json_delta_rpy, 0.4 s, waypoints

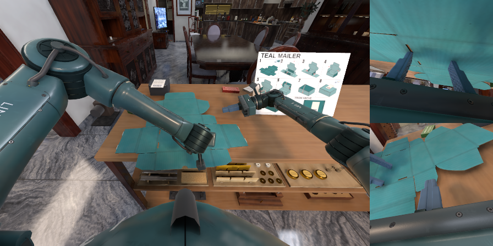R 602 -193 873, 8 93 -35, 100 -8 0, 0. L 456 -55 838, 67 -12 -73, 17 98 0, 69. Base. Head 0 42. Camera 111 1 1225, 75 0 -67, 0 -100 0

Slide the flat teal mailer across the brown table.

{"right": {"position": {"x": 1.0, "y": -0.2, "z": -2.1}, "rotation": {"roll": 0.0, "pitch": 0.1, "yaw": 0.0}}, "left": {"position": {"x": -0.2, "y": -3.4, "z": -8.9}, "rotation": {"roll": 0.0, "pitch": 1.0, "yaw": -1.5}}, "base": {"forward": -0.1, "left": 0.1, "turn_left": 0.0}}
